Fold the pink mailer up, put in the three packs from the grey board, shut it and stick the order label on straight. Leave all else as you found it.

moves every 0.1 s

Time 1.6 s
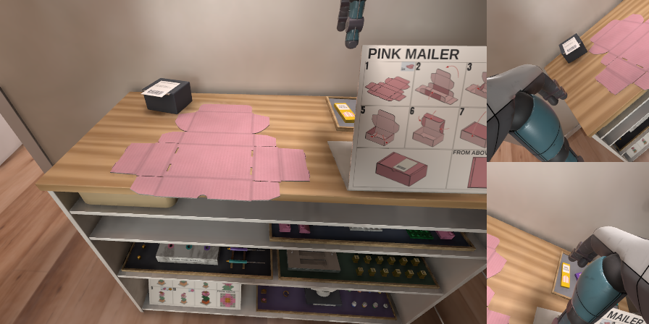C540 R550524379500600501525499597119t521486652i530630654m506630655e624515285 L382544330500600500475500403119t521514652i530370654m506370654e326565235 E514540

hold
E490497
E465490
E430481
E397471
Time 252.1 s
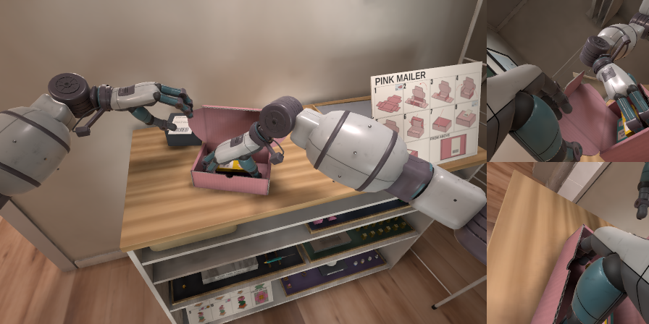C541 R491623375500599511401498516119t522482650i530634651m506635652e608586305 L453586396564572528426567497050t521477653i530406654m506407654e362596284 E504541

L495505508486486494500e488497487
Rt500502501 L495505508487486494500e488496488
Rm502492503 L495505508487487494500e489496488
L496505508487487493500
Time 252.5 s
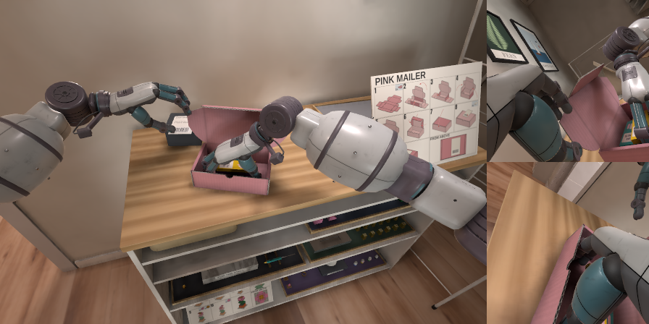C541 R491623375500599511401498516119t521482650i530634651m506635652e608586305 L451588398565572526434570471050t521477653i530406654m506407654e358594280 E504541

L496504508486487493500
L496505508486487494500
L495505508486487495500
L495504508486487494500
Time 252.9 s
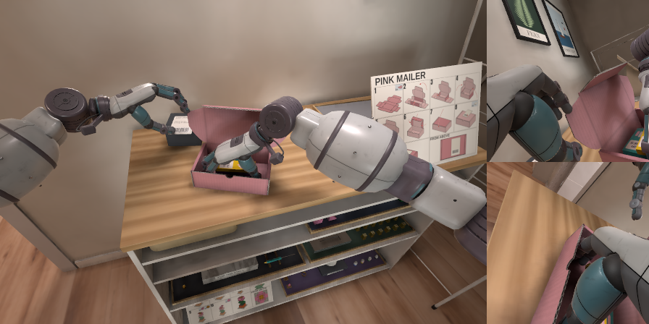C541 R491624375500599511401498516119t522482650i530634651m506634652e608586305 L450589400566571524446568450050t521477653i530406654m506407655e354591276 E504541

L495504508487486494500
L496505508487486494500
L496505508486487495500e486474497
L496504508486487495500
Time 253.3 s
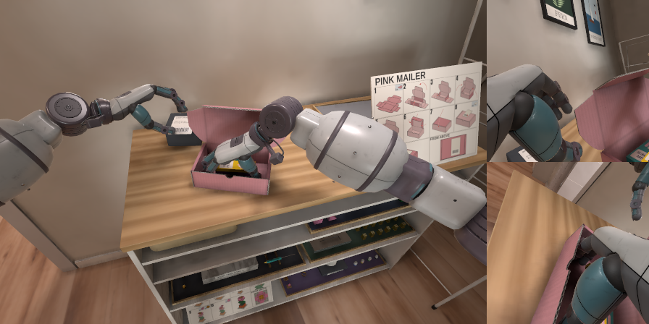C541 R491624375500599511401498516119t522482650i530634651m506634652e608586305 L448590403568570523464558427050t521477653i530406654m506407655e349584274 E504541

L495504508486487495500
L495505508486486494500
L495505508486486494500
Rt500502500 L495505508486487494500
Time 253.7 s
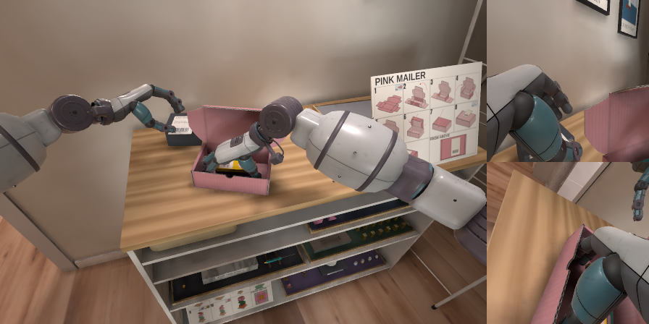C541 R491624375500599511401498516119t522482650i530634651m506634652e608586305 L446591405569569522484545412050t521477653i530406654m506407655e345573274 E504541

L496505508486487494500
L496505509486487494500
L495504510486486494500e500494504
L495505511485486494500
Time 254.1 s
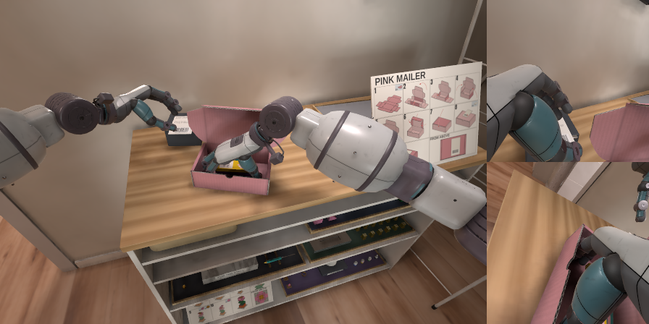C541 R491624375500599511401498516119t522482650i530634651m506635652e608586305 L445591407571567522500530405050t521477653i530406654m506407655e344569275 E504541

Rm501491503 L496505511485486494500
L497506512486487494500
L498507515487487495500
L502510525489489496500
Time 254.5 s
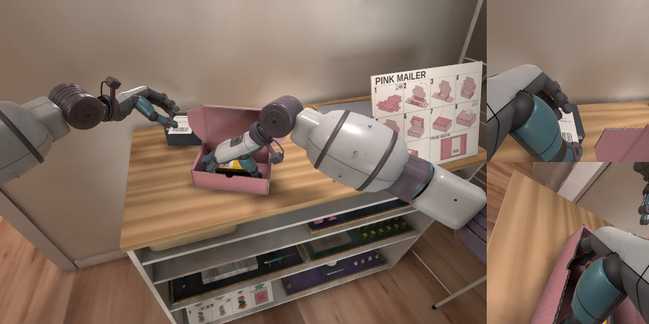C541 R491623375500599511401498516119t521483650i530634651m506634652e608585305 L443593412573565522522508403050t521477653i530406654m506407655e346570279 E504541

Rt500501501 L507512532491492497500
L519512524
L528506509498498500500e515507516
Rm501492504 L525501494e505503505
